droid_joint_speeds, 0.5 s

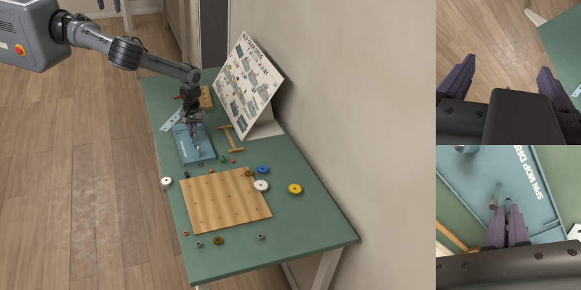R joints 72 117 -108 100 -55 2 51, 131 -669 74, 1 0 -100, -37 93 0, 9. L joints 124 4 -114 76 -78 38 159, 530 20 372, 0 0 -100, 0 -100 0, 94. Torso joints 608. Base. Camera -939 -1300 1067, 69 33 -65, 43 -90 0

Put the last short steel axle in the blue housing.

[0.00, -0.04, -0.08, -0.03, 0.08, 0.00, 0.01, 1.00, 0.00, 0.00, 0.00, 0.00, 0.00, 0.00, 0.00, 0.00, 0.000, 0.000, 0.000, 0.000]
